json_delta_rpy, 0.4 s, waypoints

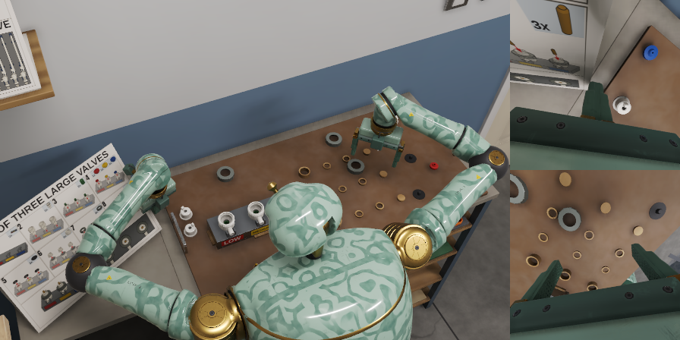R 445 -374 148, 0 0 -100, -71 -70 0, 110. L 573 252 76, 19 5 -98, 33 -94 2, 0. Base. Camera -355 362 1348, 58 -26 -78, -40 -92 1

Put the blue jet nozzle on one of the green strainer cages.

{"right": {"position": {"x": 0.1, "y": 0.0, "z": -0.1}}, "left": {"position": {"x": 8.1, "y": -29.9, "z": 7.7}, "rotation": {"roll": 0.0, "pitch": 0.1, "yaw": 0.0}}}
